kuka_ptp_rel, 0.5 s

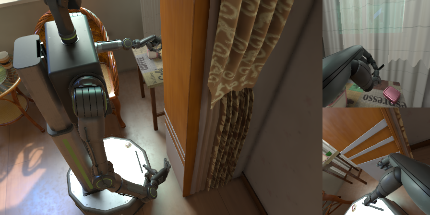R joints -11 8 51 106 -57 -53, 302 -164 467, -7 92 -39, 99 2 -13, 114, tips 18 -13 147, 25 124 148, 5 124 149, -15 125 145, -34 123 122. L joints -10 39 95 86 -5 -10, 581 506 787, 69 -41 -60, -73 -44 -53, 0, tips 21 -44 128, 23 -64 130, 8 -53 77, -12 -50 69, -25 -49 62. Torso joints 720. Camera 140 -957 1950, 17 62 -76, 95 -31 -4

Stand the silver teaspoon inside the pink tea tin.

L: PTP_REL {A1 -0.69, A2 1.88, A3 0.03, A4 19.14, A5 13.53, A6 -1.15}
L: GRIP(0.3)
